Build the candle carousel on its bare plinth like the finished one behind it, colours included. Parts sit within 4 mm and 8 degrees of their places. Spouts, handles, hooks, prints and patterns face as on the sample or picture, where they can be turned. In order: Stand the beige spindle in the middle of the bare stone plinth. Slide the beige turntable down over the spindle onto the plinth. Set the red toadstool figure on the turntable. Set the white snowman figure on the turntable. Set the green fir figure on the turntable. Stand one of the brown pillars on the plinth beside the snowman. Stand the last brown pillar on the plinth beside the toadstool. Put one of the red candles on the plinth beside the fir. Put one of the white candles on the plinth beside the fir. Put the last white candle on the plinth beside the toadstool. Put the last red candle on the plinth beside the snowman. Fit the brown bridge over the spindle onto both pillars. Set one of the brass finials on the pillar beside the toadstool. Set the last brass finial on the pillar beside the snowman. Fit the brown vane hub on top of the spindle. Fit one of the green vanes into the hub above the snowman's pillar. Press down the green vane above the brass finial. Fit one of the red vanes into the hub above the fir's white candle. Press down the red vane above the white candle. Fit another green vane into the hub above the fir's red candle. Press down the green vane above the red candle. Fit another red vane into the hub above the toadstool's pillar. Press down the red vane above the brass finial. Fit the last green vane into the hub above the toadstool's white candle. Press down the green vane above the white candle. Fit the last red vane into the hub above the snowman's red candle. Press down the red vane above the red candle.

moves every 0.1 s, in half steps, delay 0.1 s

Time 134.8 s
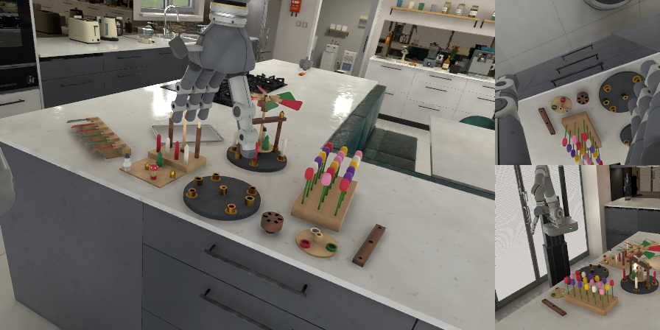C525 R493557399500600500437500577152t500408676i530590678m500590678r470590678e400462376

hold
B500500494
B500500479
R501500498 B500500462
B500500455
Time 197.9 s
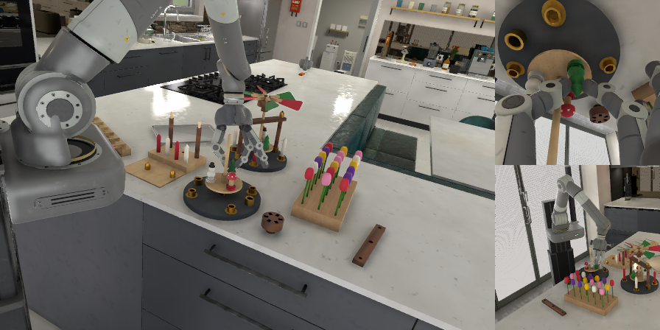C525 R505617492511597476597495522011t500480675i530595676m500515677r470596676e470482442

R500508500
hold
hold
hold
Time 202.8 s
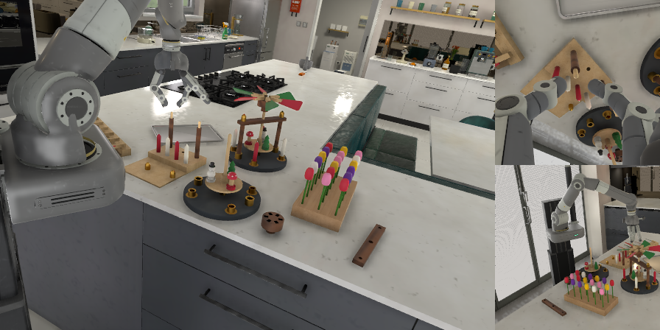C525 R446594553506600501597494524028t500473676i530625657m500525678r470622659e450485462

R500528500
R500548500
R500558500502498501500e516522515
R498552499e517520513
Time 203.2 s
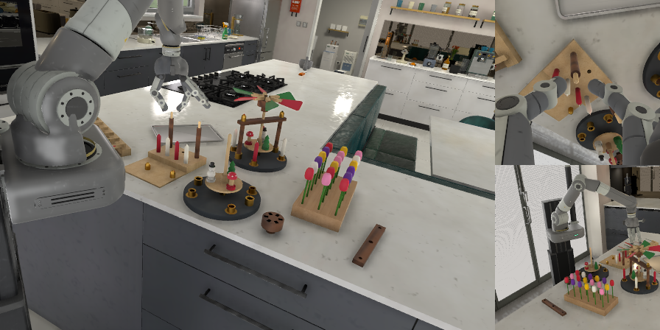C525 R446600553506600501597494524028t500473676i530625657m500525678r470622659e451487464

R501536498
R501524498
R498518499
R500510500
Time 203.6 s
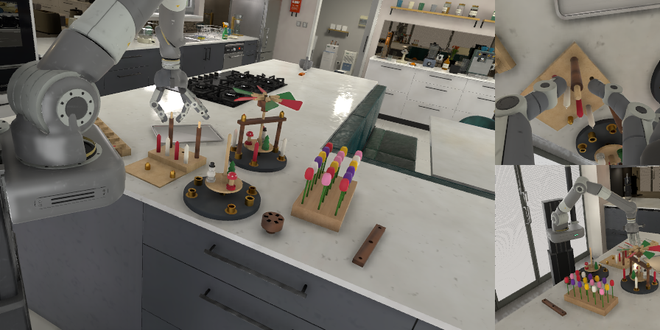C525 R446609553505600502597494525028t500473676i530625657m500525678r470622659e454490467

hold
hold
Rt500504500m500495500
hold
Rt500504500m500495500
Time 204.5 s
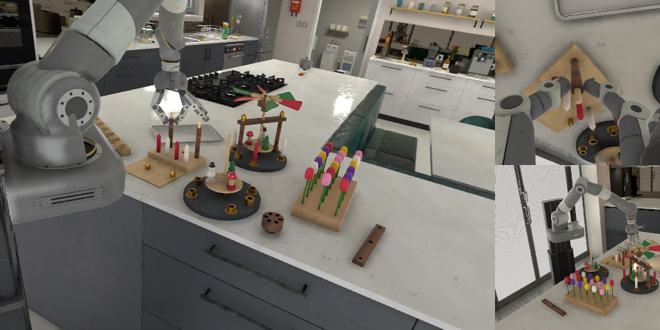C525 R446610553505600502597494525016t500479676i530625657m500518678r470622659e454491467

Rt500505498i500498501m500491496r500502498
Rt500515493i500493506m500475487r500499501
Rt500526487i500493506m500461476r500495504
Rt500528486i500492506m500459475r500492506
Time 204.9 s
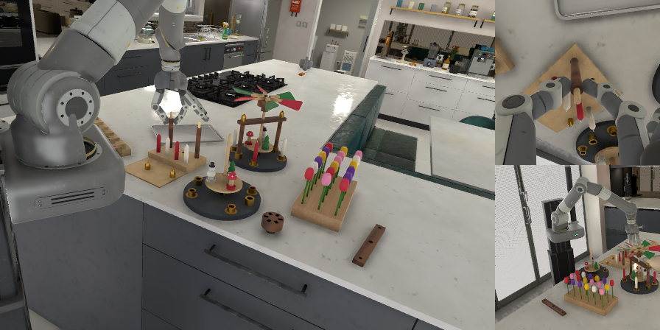C525 R446610553505600502597494525011t500480675i530622659m500515678r470621660e454491467

Ri500492506m500459475r500491507
Ri500492506r500492506
Ri500492505r500492505
Ri500492505r500496503
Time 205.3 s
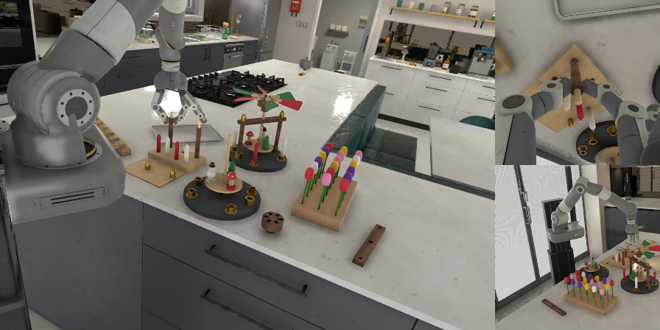C525 R446610553505600502597494525009t500482675i530613666m500514677r470612667e454491467

R500492500i500492505r500496502
R500478500i500492505r500496502
R501460498i500492504r500498501
R501446498i500493503r500496502
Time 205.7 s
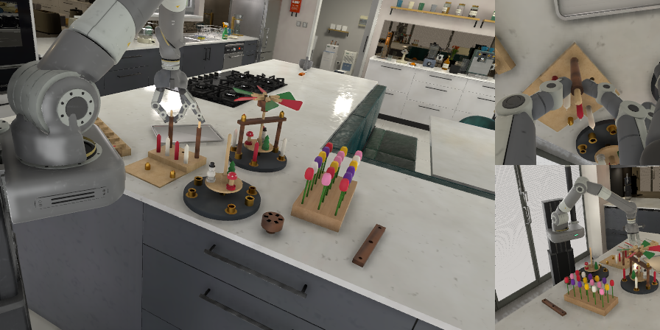C525 R446608553505600502597494525009t500482675i530603672m500514677r470605672e453490467

R504430490i500495502r500495502
R513416475
R523414456i500498501r500496502
R536426435500498500500r500495502
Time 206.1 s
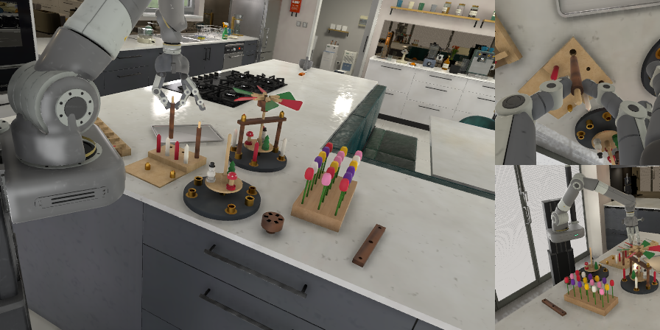C525 R447593551506600503597494525009t500482675i530596675m500514677r470600674e451482459

R545448422e497456422
R550468413497498501500
R552486407497496501500
R553500406
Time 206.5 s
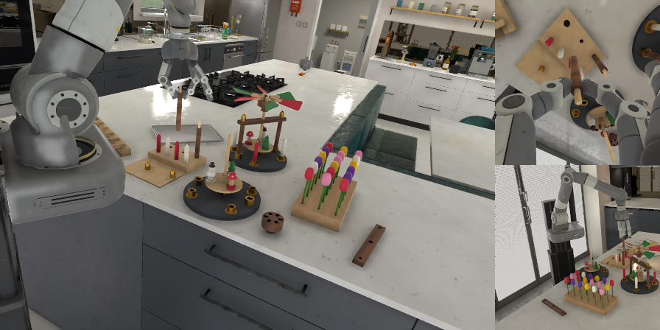C525 R458580532506600503596494527009t500482675i530595676m500514677r470595676e448470438

R553512406497498501500
R552522407497498501500
R551532412
R547540414500498500500
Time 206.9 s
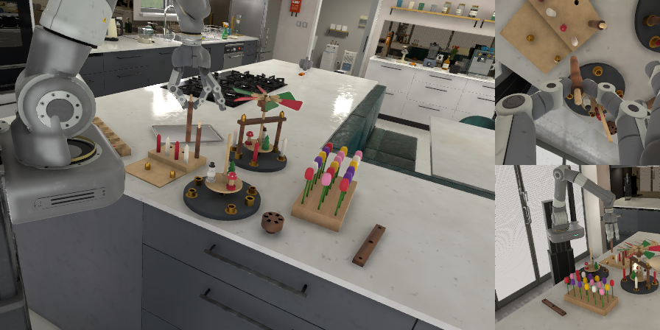C525 R469584511505600503596494529009t500482675i530595676m500514677r470595676e444465426

R545550422
R537558434498498499500
R526556452
R513544475
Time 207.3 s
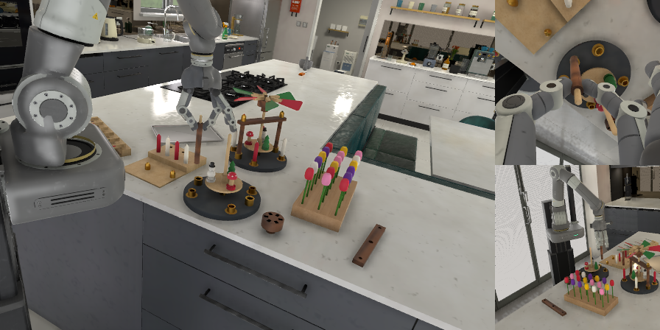C525 R478594496505600503595494530009t500482675i530595676m500514677r470595676e444464422

R504526490
R501510498
hold
hold
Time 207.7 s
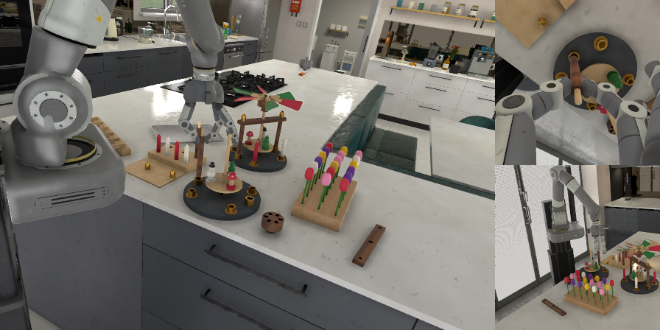C525 R480600493506600502595494530009t500482675i530595676m500514677r470595676e447465424

hold
R499504502
R499508502
R500510500500502500500e515504502
R500510500e515504502
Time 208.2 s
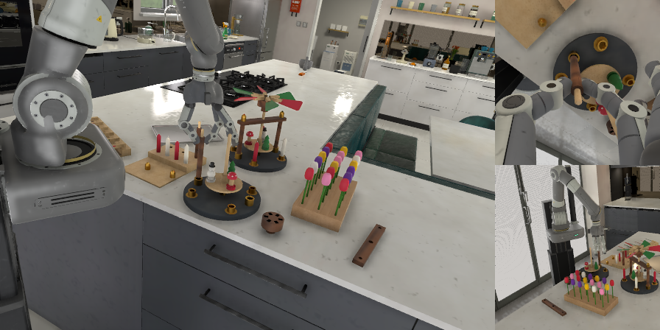C525 R479601493506600502595494530009t500482675i530595676m500514677r470595676e448466424

R500510500e510504504
R500512500
R500514500
R498520499
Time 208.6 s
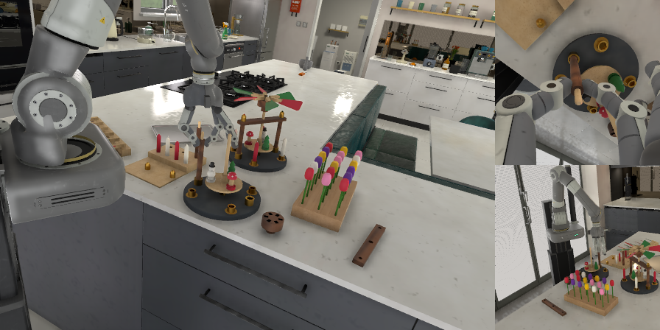C525 R480603494506600502595494529009t500482674i530595676m500514677r470595676e450466425

R498524499
R499528497
R499530497
R501524498
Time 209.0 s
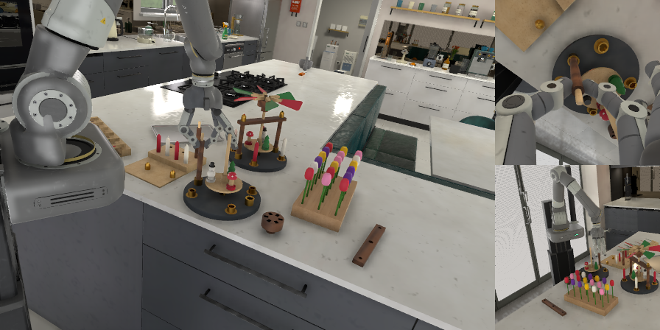C525 R479606494506600503595493529009t500483674i530595676m500515677r470595676e452467426

Rt500521490m500469481
Rt500517493i500498501m500475486r500498501
Rt500492504i500530481m500504505r500530481
Rm500503504
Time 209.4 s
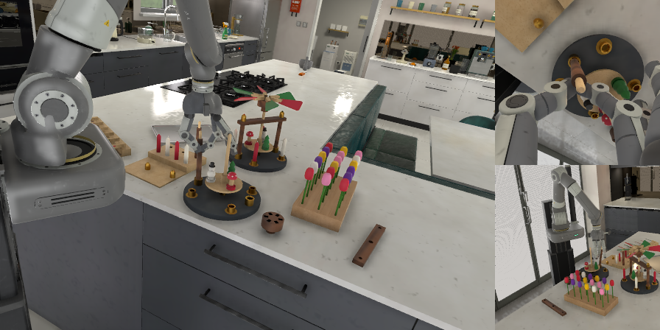C525 R479609493506600502595494529000t500488672i530595676m500505674r470595676e454468427

Rm500501503
R500500500t500501500i500507494m500500499
Rt500500499i500502498m500504500r500502498
Rt500495500m500512500
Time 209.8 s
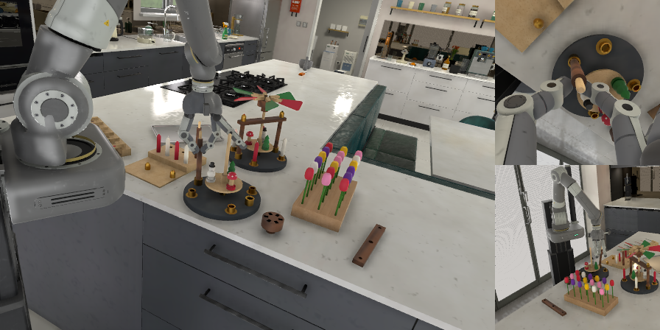C525 R479609493506600502595494529002t500482676i530623658m500507678r470624658e453468427

Rt500491500m500517501
Rt500491501i500503497m500514501
hold
hold
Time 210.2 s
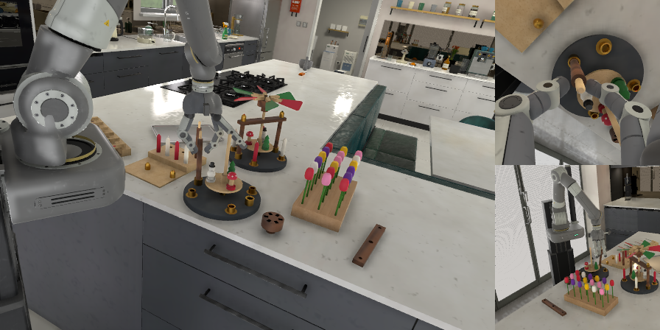C525 R479609493506600502595494529023t500476676i530622659m500522678r470624657e454468427

hold
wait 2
R500486500
R500470500
R498456499
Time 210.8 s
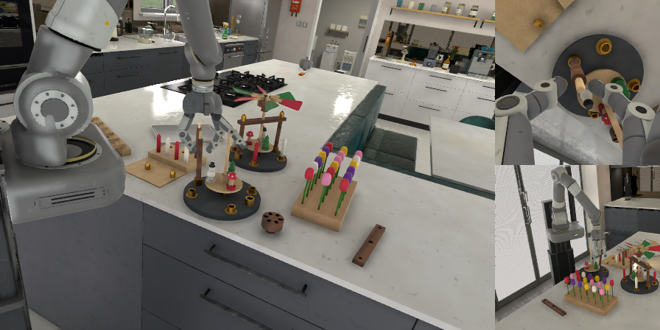C525 R480608494506600502595494529028t500473676i530622659m500525678r470624657e453468427

R499448497
R500444500
R500446500
R502454501
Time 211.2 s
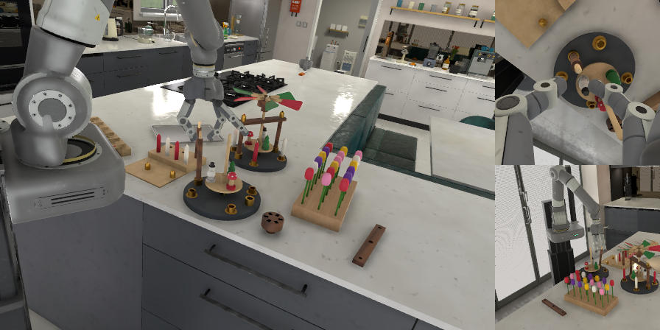C525 R479597493506600503595494529028t500473676i530622659m500525678r470624657e445464422

R500466500
R500482500
hold
hold
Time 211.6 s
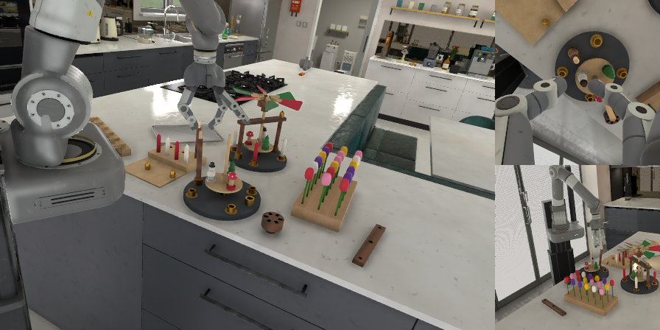C525 R479589493506600503595494529028t500473676i530622659m500525678r470624657e440463419

hold
R498502506499500502500
R497506512
R495512518499500502500
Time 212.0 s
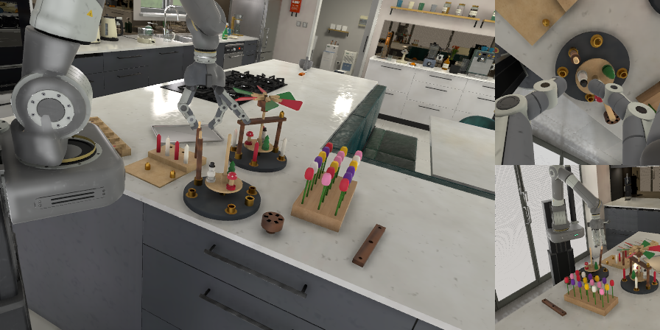C525 R479589494505600502595494529028t500473676i530622659m500525678r470624657e441463420

R495514523498500503500
R495512523
R495510516499500502500
R496504507
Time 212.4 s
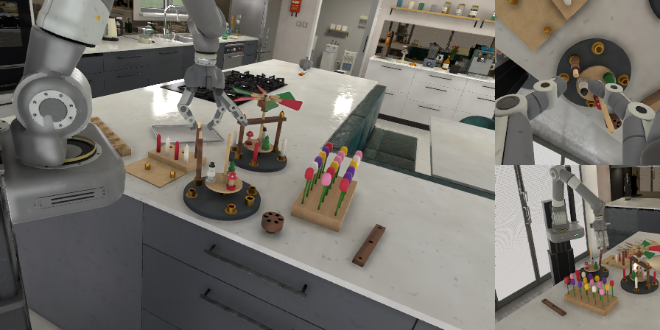C525 R478592499503600501596497529028t500473676i530622659m500525678r470624657e446465423

R499500502
hold
Rt500505500i500503498m500495500
hold
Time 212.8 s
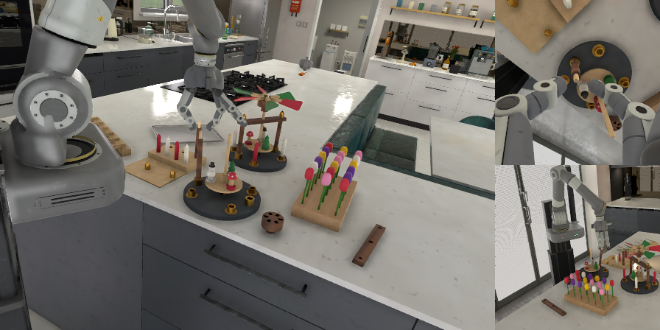C525 R478592500503600500595497530028t500473676i530622659m500525678r470624657e447465424

Rt500505500m500495500
Rt500505500m500495500
Rt500505500m500495500
Rt500505500m500495500
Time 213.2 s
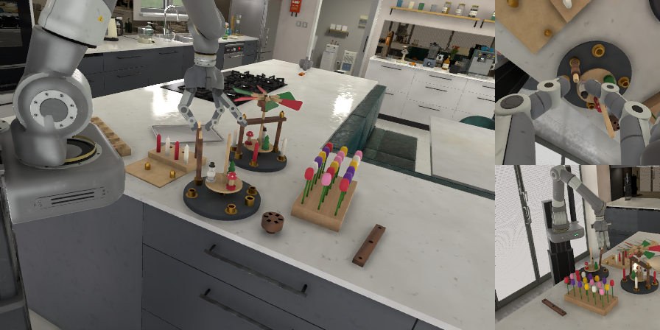C525 R478592500503600501595497530016t500479676i530624657m500518678r470624657e447465424

Rt500505500m500494500
Rt500505500m500494500
Rt500505500m500494500
Rt500505500m500494500
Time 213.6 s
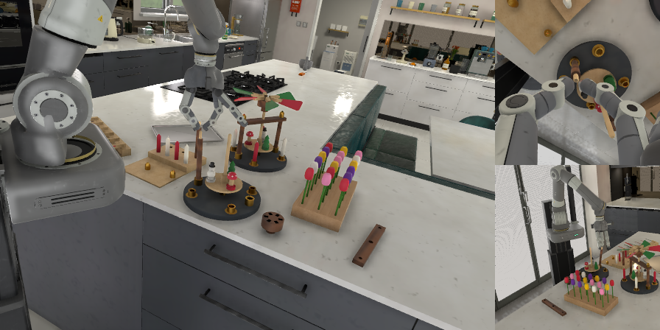C525 R478592500503600501595497530005t500484676i530625657m500513678r470624657e447465424

Rt500505500
Rt500503499m500495498
R500506500t500512494i500495504m500481490r500495504
R500516500t500508496i500493506m500487494r500493506
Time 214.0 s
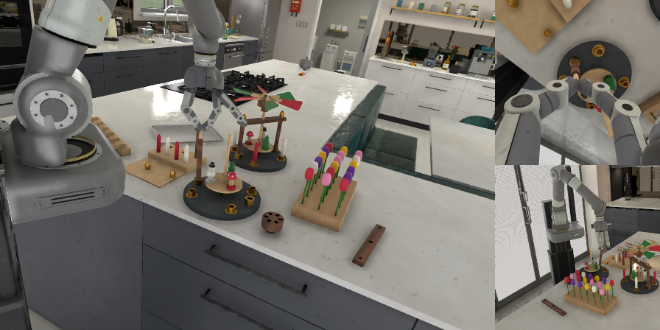C525 R478592500503600501595497530000t500488676i530624657m500508678r470624657e447465424

R502520494t500503499i500492506m500495498r500493506
R505518484t500501500i500492506m500497499r500492506
R507522474t500503499i500493505m500495498r500493505
R510528466499500502500i500497503m500494498r500497502
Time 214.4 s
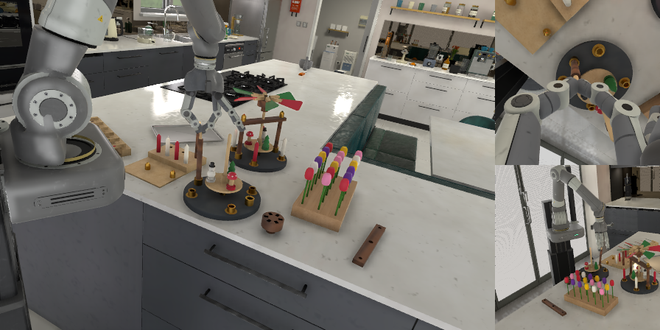C525 R478595498503600501595496530000t500490675i530615664m500506677r470615665e448466424

R511522476i500501500
R504514486t500505498m500491497r500502499
R500512493t500506498i500501499m500490496
R499510497t500507497m500488495
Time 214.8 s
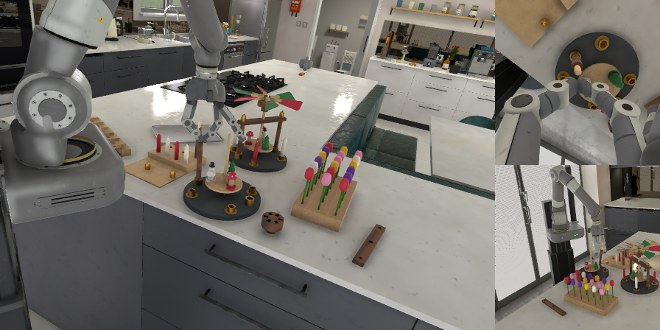C525 R480600493503600501595497530000t500489675i530615665m500507678r470615665e449466424

R501506498t500508497i500499500m500487494
R500502500t500509496i500499501m500486493r500500499
Rt500506497i500492505m500489495r500497502
Rt500502499m500496498r500493504
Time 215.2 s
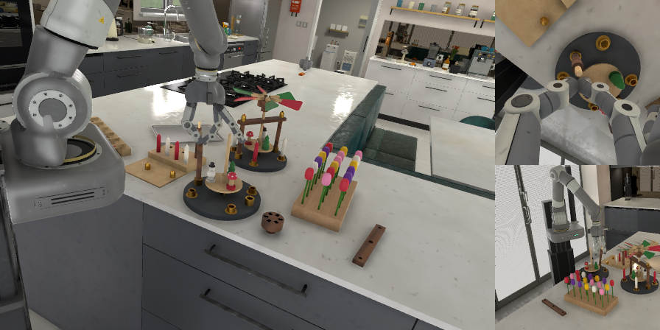C525 R480601493503600501595497530000t500489675i530614666m500507678r470614665e450466424

Rt500501499i500494504r500493505
R501494498i500499501m500496498r500495503
R500484500i500502499m500496498r500499500
R500472500r500501499
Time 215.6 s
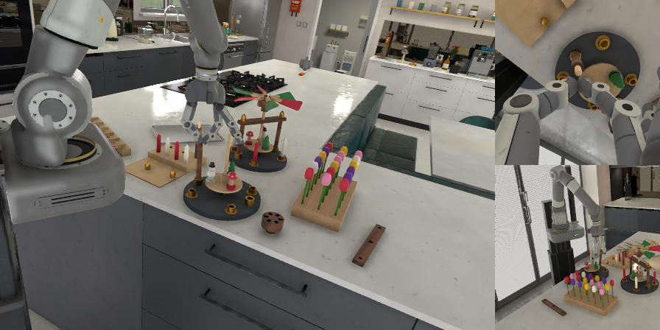C525 R480599493503600501595497530000t500488675i530608670m500508678r470607670e449466424

R500462500t500502499r500502499
R496466510i500502499r500502499
R492480523
R492492531
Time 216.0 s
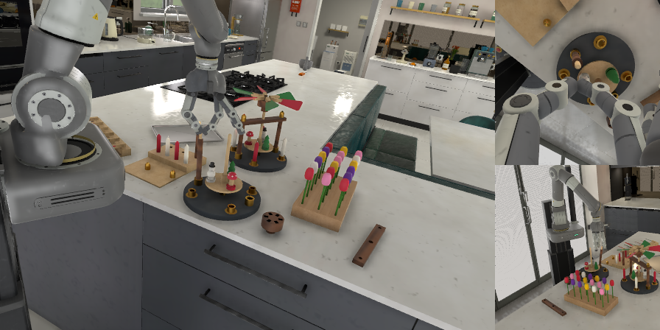C525 R479593494503600501595497530000t500488675i530610668m500508678r470610668e445464422

R494496527
R496496517i500500499m500497499
Rt500501499
R499504502
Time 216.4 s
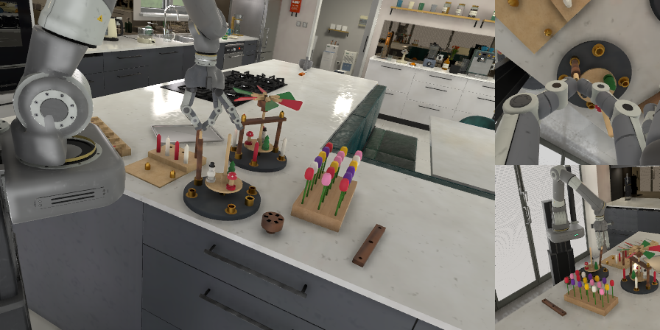C525 R478592499503600500595497530000t500488675i530610668m500508678r470610668e447465424

R500516500i500501500
R502522494e516506501
R505520484
R507518474t500504499i500500499m500494498r500502499
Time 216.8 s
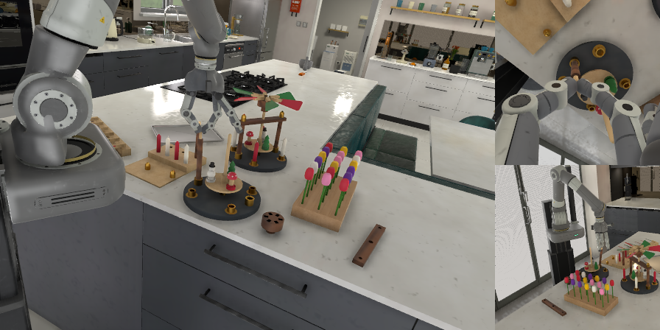C525 R478595499503600501595497530000t500488675i530611668m500507678r470610668e449466425

R509522468i500503498r500504497
R508520477t500505499i500504497m500494497r500505497
R501518487t500505498m500492496
R500514496t500506498m500490496r500501499
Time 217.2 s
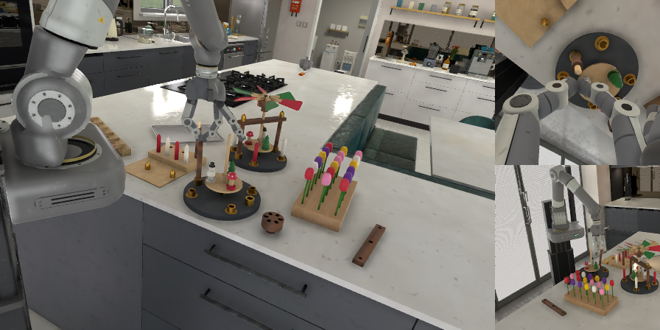C525 R480600493503600501595497530000t500489675i530614665m500507678r470615665e450466423

R500512500t500507497m500489495
R500508500t500508497i500499500m500487494
Rt500509497i500499501m500486494r500499501
Rt500503499i500492505m500494498r500492505
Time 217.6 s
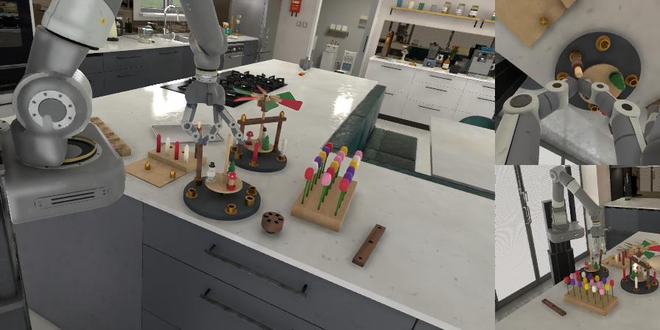C525 R480602493503600501595497530000t500489675i530614665m500507678r470614665e451467424

Rt500502499i500493505m500496498
R500500500t500501499m500496498r500495503
R500494500i500499500m500496498r500501500
R500484500i500502499r500502499
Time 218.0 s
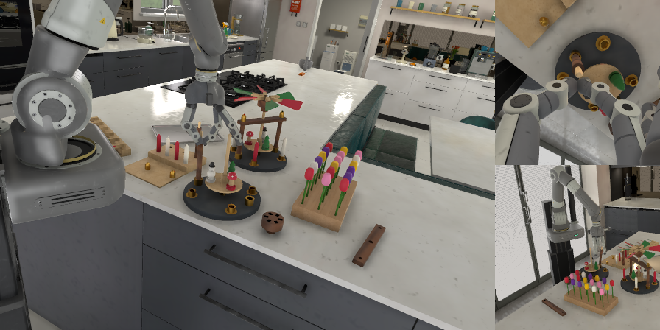C525 R480602493503600501595497530000t500488675i530607670m500508678r470607670e451467424

R500470500r500502499
R500460500i500502499m500497498
R499462509i500501499
R495478523
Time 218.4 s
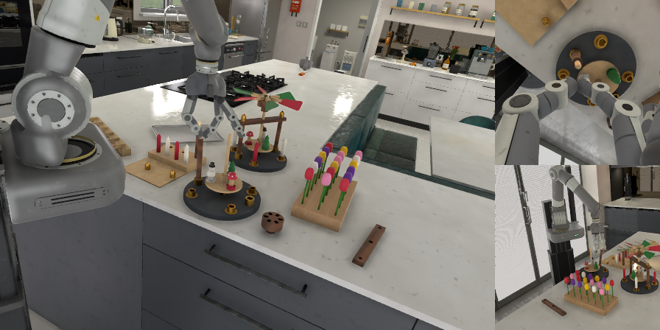C525 R480595493503600501595497530000t500488675i530609669m500508678r470610668e447465422

R492492531
R493496529
R494496517
hold
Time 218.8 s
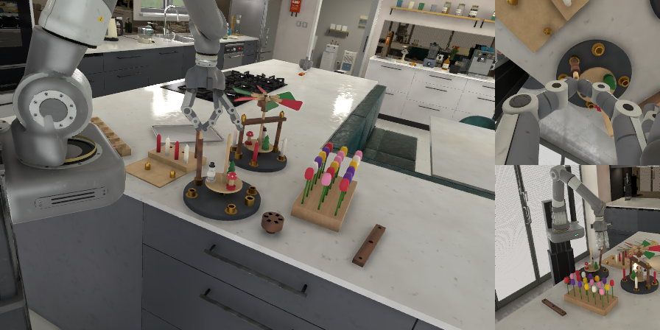C525 R478592499503600500595497530000t500488675i530610668m500508678r470610668e447465424

R499504502
R500516500
R502522494
R505520484
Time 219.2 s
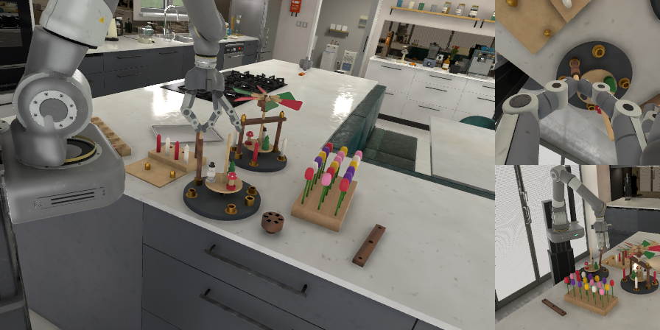C525 R478594499503600500595497530000t500488675i530610668m500508677r470610668e448466425

R508520472t500503499i500501499m500494498r500502499
R508524465t500504499i500504498r500504497
R506518475t500504499i500505497m500494498r500505497
R503516488t500505498m500492497
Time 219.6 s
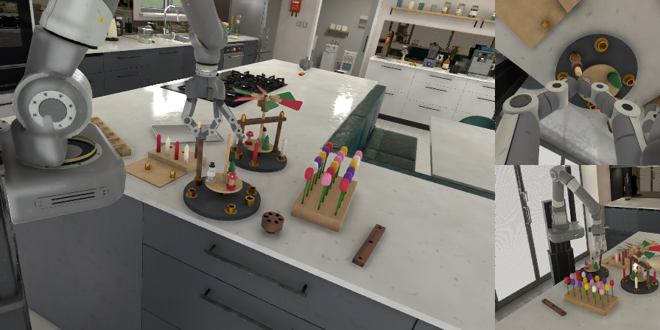C525 R480599494502600501595498530000t500489675i530613666m500506677r470612667e449466424

R501516498t500506498i500501499m500491497r500501499
R500514500t500507497i500499500m500489495r500503497
R500508500t500508497m500487495r500503497
Rt500510497i500499501m500486494r500499501
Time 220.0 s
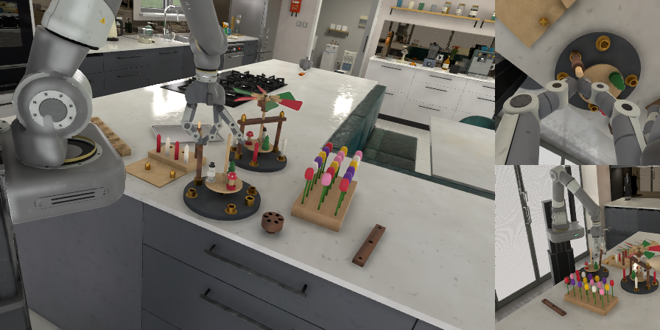C525 R480602493503600501595497530000t500488675i530614665m500507678r470616664e450467424

Rt500504499i500492505m500494498r500492505
Rt500502499i500493505m500497498
Rm500497498
R500496500i500500501r500498501
